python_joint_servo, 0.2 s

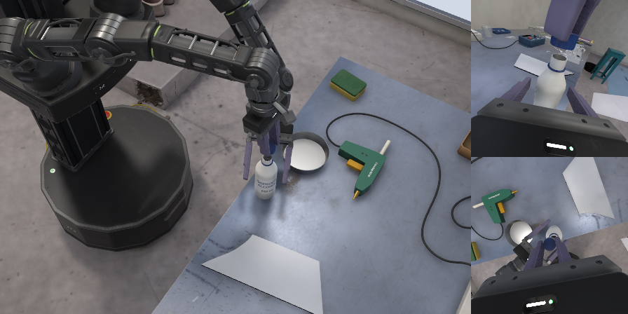R joints -21 67 -15 31 -6 81 -161, 702 -47 209, 12 3 -99, -8 -100 -4, 28. L joints -8 69 -14 72 91 51 45, 707 -66 89, 38 -85 -37, -91 -41 0, 88. Torso joints 561. Camera 1040 -715 1301, -30 46 -84, 84 54 0
right.servo_j([-0.364, 1.168, -0.254, 0.536, -0.110, 1.409, -2.803])
right.gripper.move(0.028)
left.servo_j([-0.143, 1.199, -0.248, 1.249, 1.582, 0.888, 0.778])
left.gripper.move(0.088)
torso.move(0.561)

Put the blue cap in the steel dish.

right.servo_j([-0.369, 1.156, -0.247, 0.555, -0.121, 1.398, -2.802])
right.gripper.move(0.020)
left.servo_j([-0.128, 1.133, -0.257, 1.327, 1.572, 0.910, 0.755])
torso.move(0.559)
